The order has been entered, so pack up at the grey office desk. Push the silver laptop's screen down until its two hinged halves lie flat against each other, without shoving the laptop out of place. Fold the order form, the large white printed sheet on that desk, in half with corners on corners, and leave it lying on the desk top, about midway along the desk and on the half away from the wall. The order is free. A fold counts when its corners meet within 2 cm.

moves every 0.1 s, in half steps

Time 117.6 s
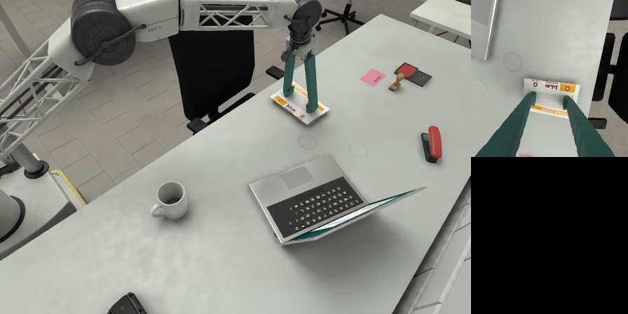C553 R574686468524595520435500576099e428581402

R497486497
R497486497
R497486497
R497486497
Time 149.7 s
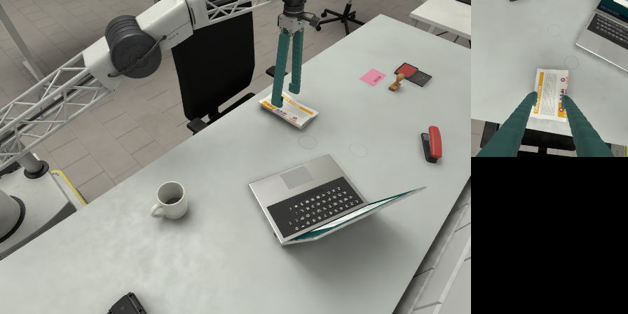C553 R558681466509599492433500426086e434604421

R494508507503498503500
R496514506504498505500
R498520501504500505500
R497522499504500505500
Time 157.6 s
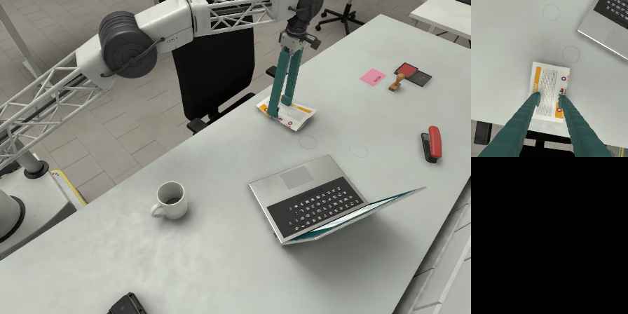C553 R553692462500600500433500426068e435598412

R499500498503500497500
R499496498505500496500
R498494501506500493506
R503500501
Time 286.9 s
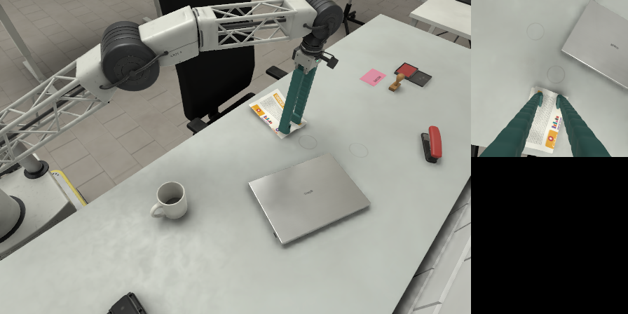C553 R561692438499600500433500426050e439598399

hold
hold
hold
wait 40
R499500498500500500496
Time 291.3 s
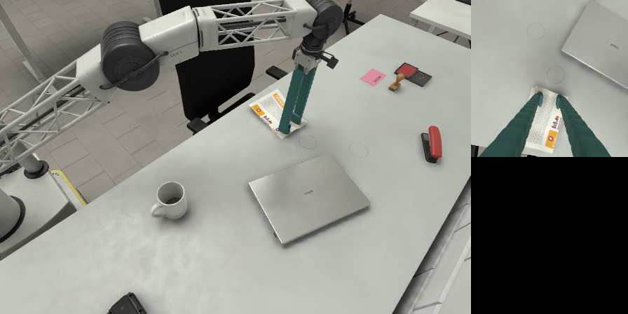C553 R561692438499600500433500426050e439598399

hold
hold
hold
hold
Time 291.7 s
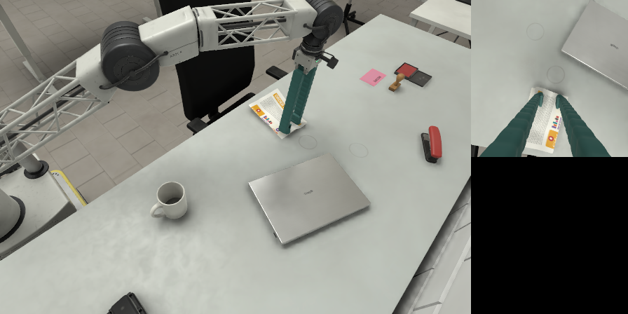C553 R561692438499600500433500426046e439597399

hold
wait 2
R497500499500500500496
R497500497500500500491
R497500497
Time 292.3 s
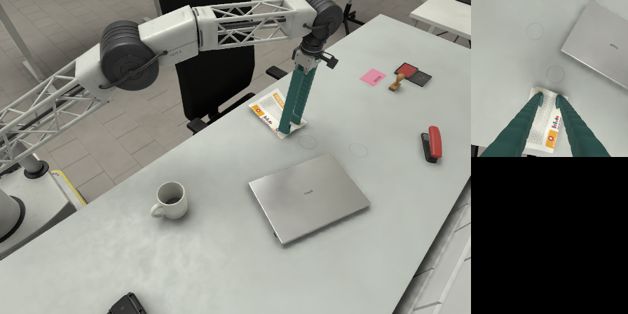C553 R561692438499600500433500426046e439597399

R497500497500500500490
hold
R499502498500500500490
R499504498
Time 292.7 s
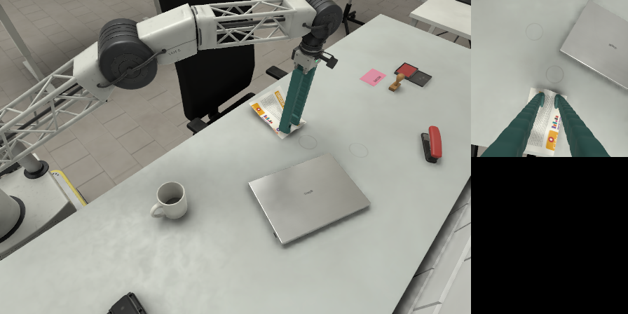C553 R560692438499600500433500426036e438596399

R497504497
R497504497500500500497
hold
hold
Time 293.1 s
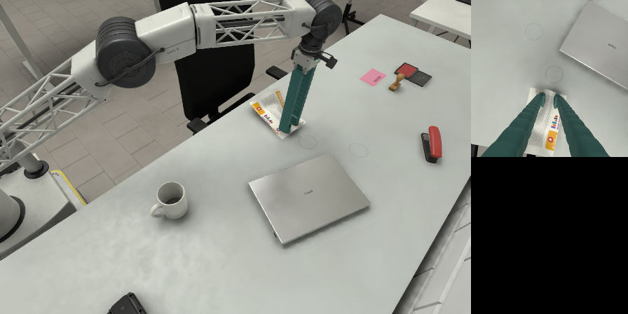C553 R560691437500600500433500426031e438594398

hold
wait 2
R502506499500500500503
R503506501500500500507
hold
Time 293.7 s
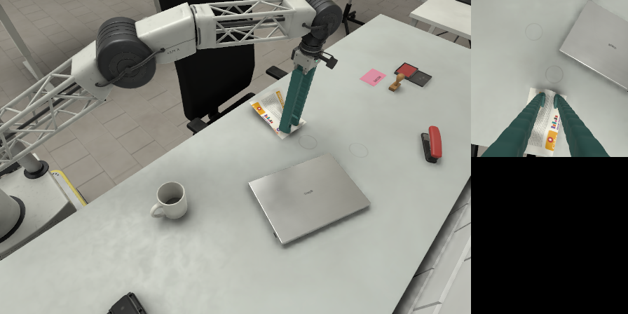C553 R560691437500600500433500426031e438595398

R503506503500500500511
R503504503
R501500504500500500505
R501500502
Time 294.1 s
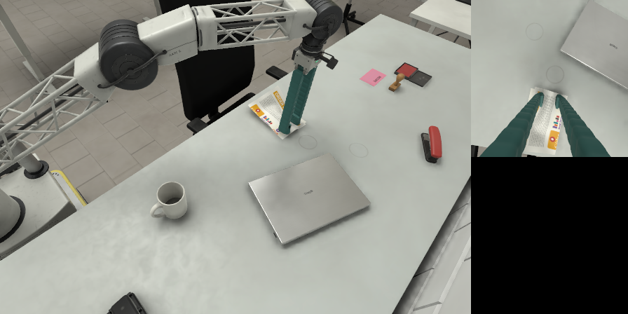C553 R560692438499600500432500426046e439596399

R501500502500498500505
R503500501
R503500503500500500505
hold
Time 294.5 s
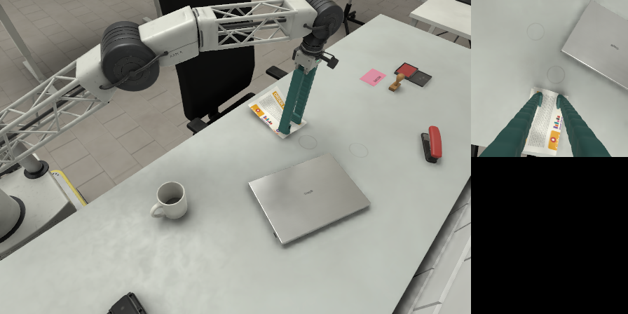C553 R561692438499600500433500426055e439598399

R501502502500500500505
R501500502
R501500502500500500505
R501500502
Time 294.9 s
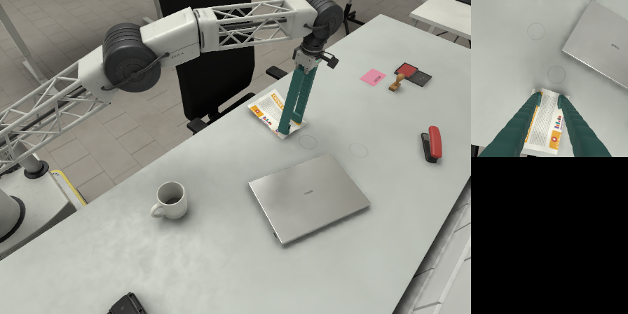C553 R561692439499600500433499426064e440599400

R503500501
hold
hold
hold
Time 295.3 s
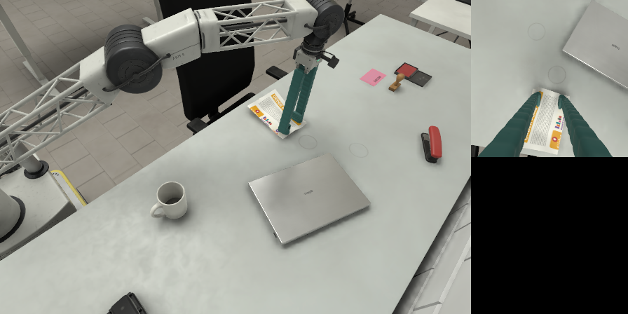C553 R562692439499600500433499426064e440600400

hold
hold
hold
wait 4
R497498499498500501504
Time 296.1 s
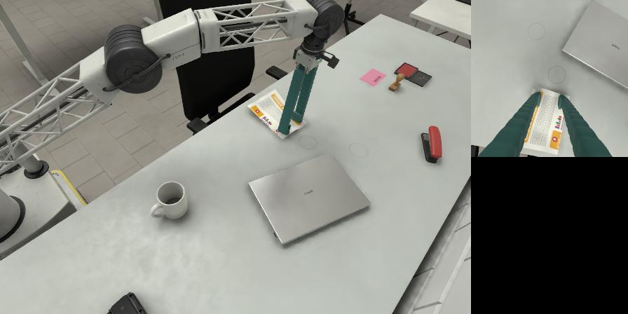C553 R562692439499600500433499426064e440600400

R497496497497500503512
R494498496495500504500
R495498491497500503522
R490496491
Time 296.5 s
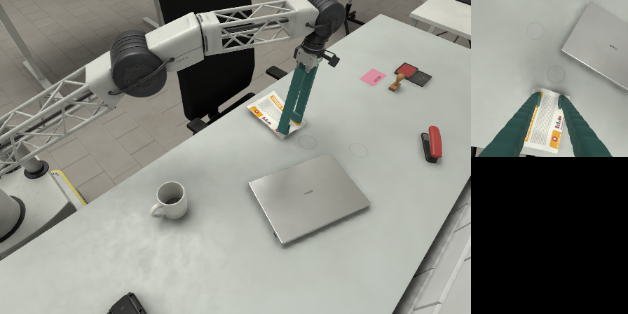C553 R561692438497600498433497426067e442604401

R491500488498500501531
R490498491
R490498491500500500523
R492500490
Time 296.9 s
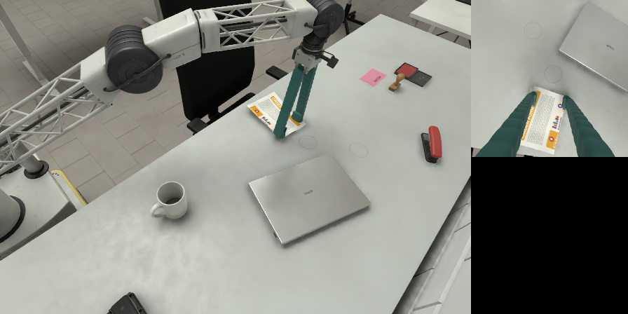C553 R559692436497600497433496426101e440600400

R492502490500500500511
R493500494502500499500
R493498494
R496500495503500497500
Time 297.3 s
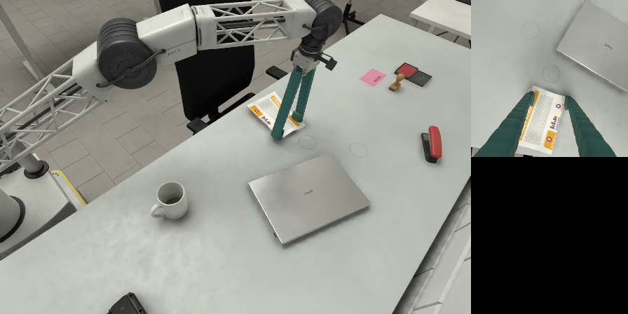C553 R558692435497600498433497426112e438595398

R497504499503500497500
R497498499503500497500
hold
R500496500501500497500
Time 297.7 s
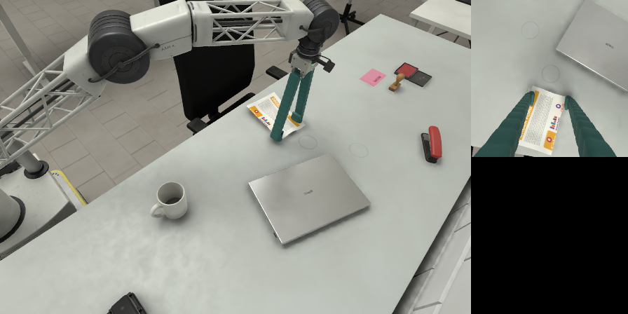C553 R557693434499600500433499426112e435590397

R500498500503500497500
R500496500
hold
R500498500502500499500
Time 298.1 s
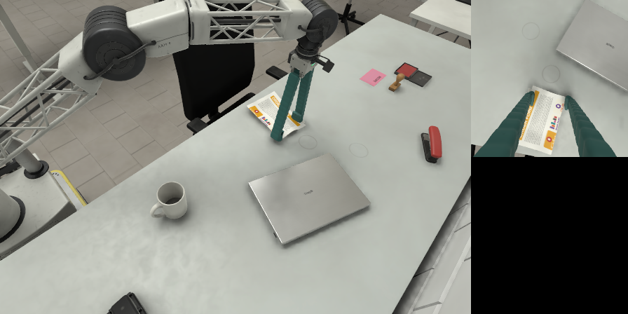C553 R558692435500600501433501426112e434587396

R497496499
R499496498503500497500
R500498500
R499496498503500497500
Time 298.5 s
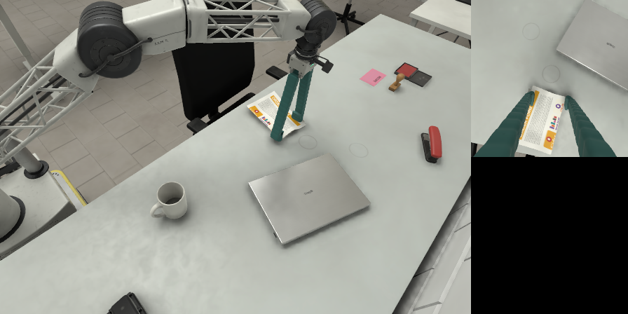C553 R558692435502600502433503426112e432584395

hold
R499494498503500497500
R500496500503500497500
R499494498503500497500
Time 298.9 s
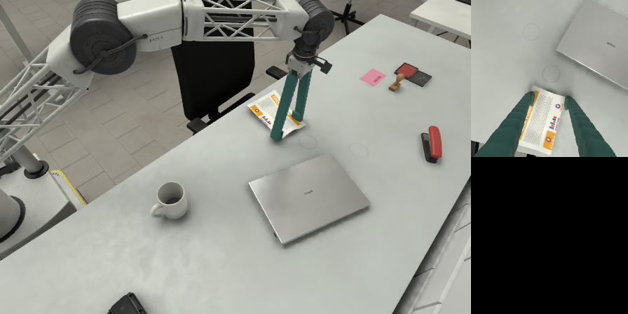C553 R558692434503600504433505426112e430581393

R500496500503500497500
R498496501505500496500
R500494500505500496500
R499492498505500496500
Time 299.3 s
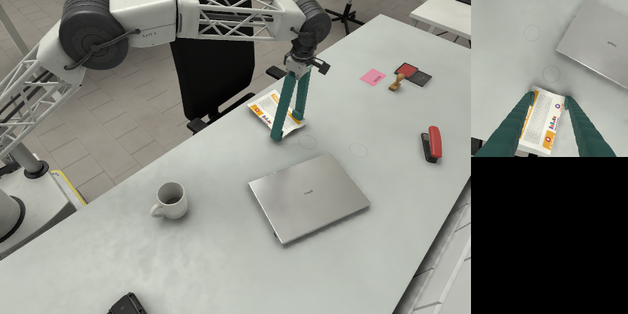C553 R557691435506600507433509426112e428577392

R500496500507500495500
R497492499506500493500
R499492498508500493500
R498492501508500493500
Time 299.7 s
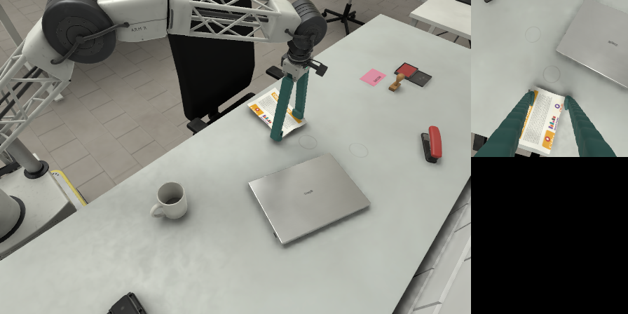C553 R557690434510599511434515427112e424571389

R499492498510500492500
R497488499509500490500
R499488496511500490500
R497490499513500489500
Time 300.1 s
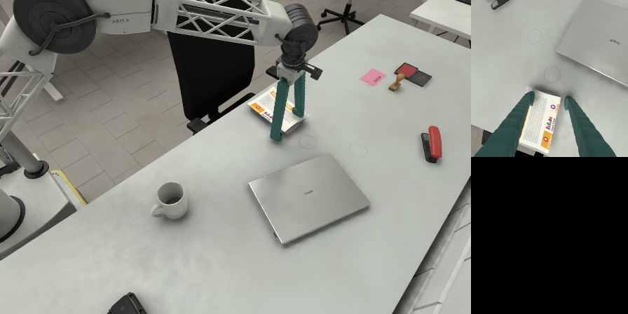C553 R557688434516597518435524428112e418563384

R497488497515500488500
R495486498515500488500
R499488496515500488500
R499492496510500492500
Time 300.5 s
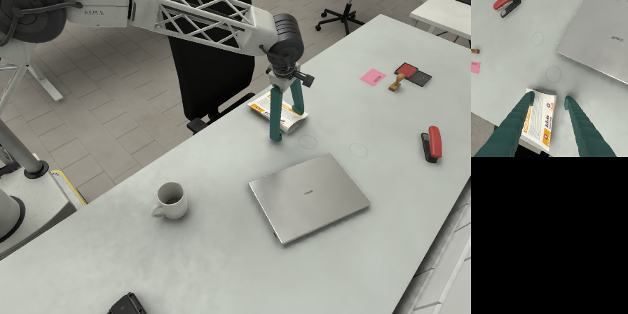C553 R557686434524593528438537431112e410554378

hold
hold
hold
hold
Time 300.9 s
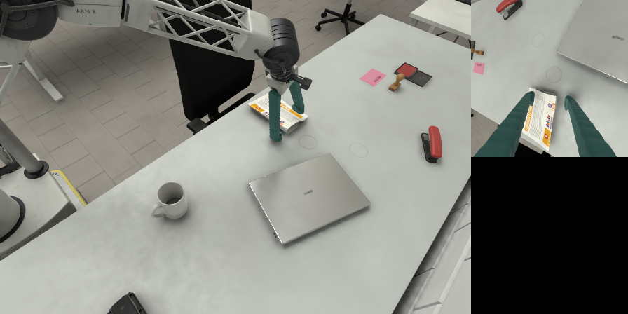C553 R557686434526592529438539432112e409552377

hold
hold
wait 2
R496470495
R498442490500500500460
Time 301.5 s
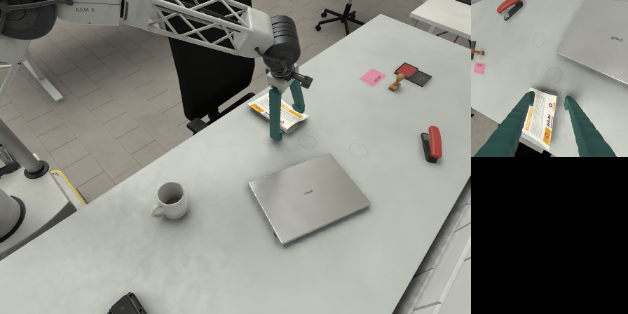C553 R557682433526592529438539432112e408552377

R518426479501494497460
R550440467505488496460
R577468455509482497500
R595492452511478494500
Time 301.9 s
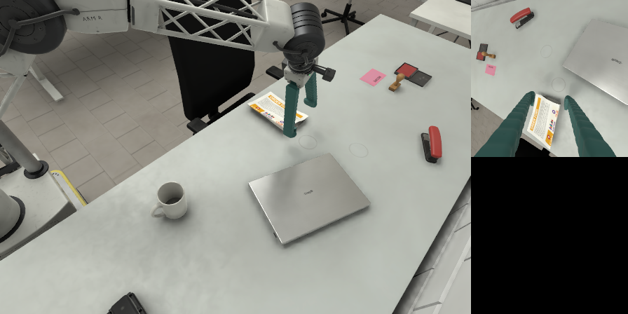C553 R565672427525591533444541428109e414556372

R599508451512476493460
R596506454512478491464
R589508457512480491500
R581506464510482492500
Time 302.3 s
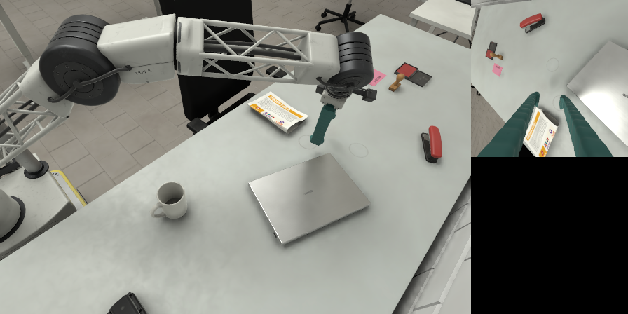C553 R584673418521588542457547423075e433577363

R569504466510486492500
R552506474509488495500
R535502485507492495500
R519504493
